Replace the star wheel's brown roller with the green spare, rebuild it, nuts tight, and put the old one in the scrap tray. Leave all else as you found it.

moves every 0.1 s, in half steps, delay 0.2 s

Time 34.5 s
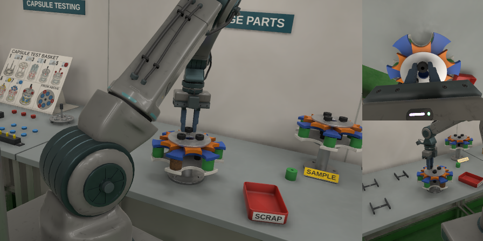C517 R514583483500600500594500535025e516488403

R502492498502378500500e542524488
R502494498502376498500e544528488
R502500500502378498500
R502500500502378498500
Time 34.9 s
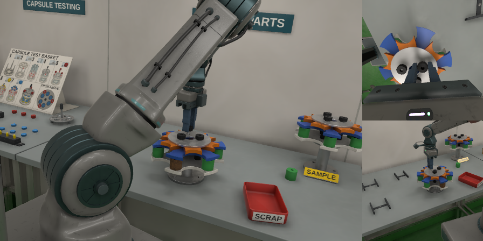C517 R514582483500600500531500595025e524493401

R502496498502378498500
R504494500502378498500e536534494
R500496500500406498500
R500498500500452500500
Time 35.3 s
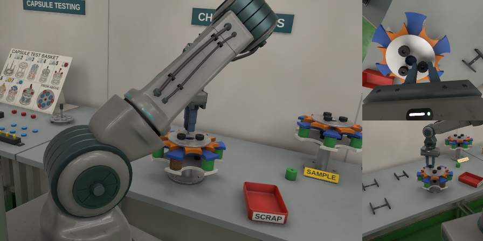C517 R514581483500600500445500584025e532499399

hold
hold
hold
R500490500
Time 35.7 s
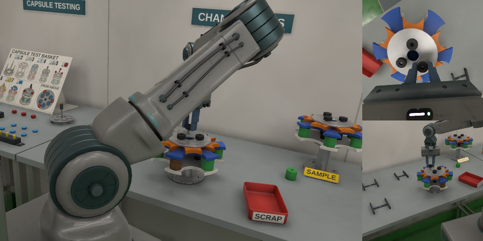C517 R514581483500600500429500570025e533501399

R496476500500506500500
R480458496500528500500
R458448492498552500500
R424462486498574500500
R396488481498586502500e438450504
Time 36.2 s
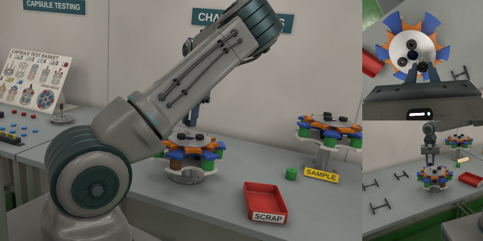C517 R512575482500600500439500579025e529495398

R384514479498592502500e436458512
R386534479498596502500e434464520
R392550481498596502500e432474528
R398564481498596502500e434484534
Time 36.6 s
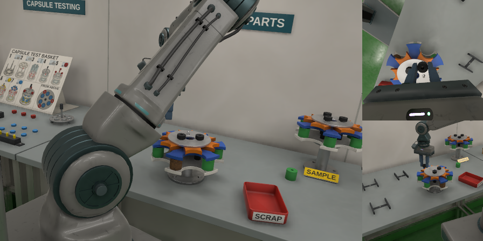C517 R490574479500600500497500600025e515485400

R408578483500596502500e438496542
R420588485500596500500e440504548
R436598488498596500500
R450604490498592502500
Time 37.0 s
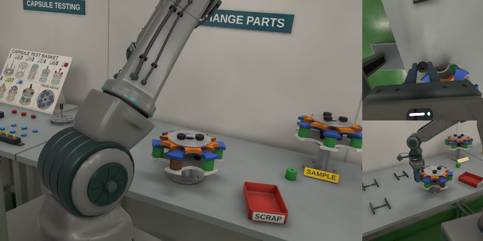C517 R470589475500600500563500578025e501484409

R470596494500580502500
R486578498500564500500
R496556498500538500500
R498538498
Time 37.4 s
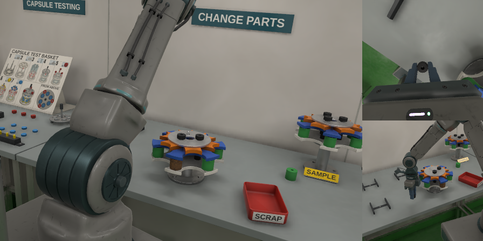C517 R461609473500600500596500527025e491489420

R500524498
R500516500
R500508500
hold
